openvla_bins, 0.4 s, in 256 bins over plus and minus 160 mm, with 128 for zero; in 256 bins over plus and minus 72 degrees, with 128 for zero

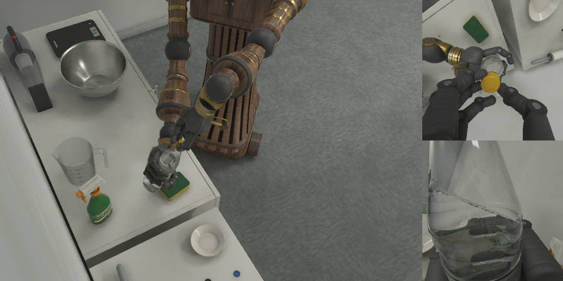R -165 121 1446, -12 61 -78, -85 -47 -24, 0, tips 0 -30 142, 23 -17 122, 0 -17 122, -23 -17 122. L -91 8 1406, -49 64 60, 3 70 -71, 20, tips 0 15 143, 23 -18 146, 0 -23 147, -23 0 140. Camera 1473, 6 -57 -82

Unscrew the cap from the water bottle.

128 128 128 128 128 128 0 128 128 128 128 128 128 128 128 128 128 128 128 129 129 127 141 112 113 12 128 128 128 128 128 128 128 128 128 128 128 128
